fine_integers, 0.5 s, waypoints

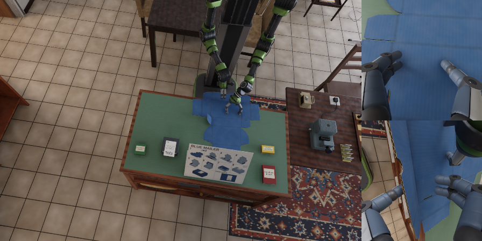R 424 -40 55, 51 15 -85, 85 0 52, 47, tips 0 -34 130, 12 30 131, -12 30 131. L 542 55 22, 58 7 -81, 2 -100 -7, 77, tips 0 48 145, 12 -46 147, -12 -46 147. Base. Camera 1498 -375 1797, -43 1 -90, -9 99 5
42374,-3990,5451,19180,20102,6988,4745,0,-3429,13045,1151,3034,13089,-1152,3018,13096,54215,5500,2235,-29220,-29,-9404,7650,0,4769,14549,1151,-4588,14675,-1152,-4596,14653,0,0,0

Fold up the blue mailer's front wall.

49030,-6632,6247,18276,19160,8410,3923,0,-2649,12817,1152,3042,13080,-1152,3027,13088,53897,5568,672,-29426,214,-8992,7642,0,4851,14606,1151,-4587,14698,-1151,-4288,14845,12,2,-1
